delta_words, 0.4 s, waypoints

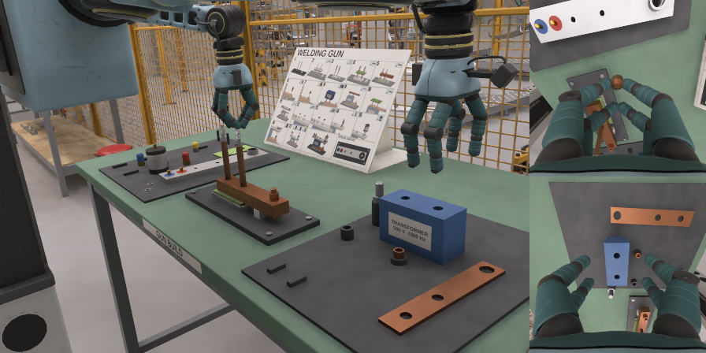R 237 216 652, 0 100 0, -81 0 -59, 71, tips 18 -44 131, 19 44 131, -19 44 131, -19 -44 131. L -84 243 1073, 0 100 1, 94 -1 35, 10, tips 18 12 131, 19 -14 131, -19 -5 128, -19 7 128. Base. Camera 381, -3 33 94, 100 9 0

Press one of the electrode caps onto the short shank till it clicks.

R right 0 open 1t500500500i500500500m500501500r500499500 L right 49 up 42 near 158 tipnear 1 ccw 9 close 10t500491497i500515494m500505498r500495497 B500500500
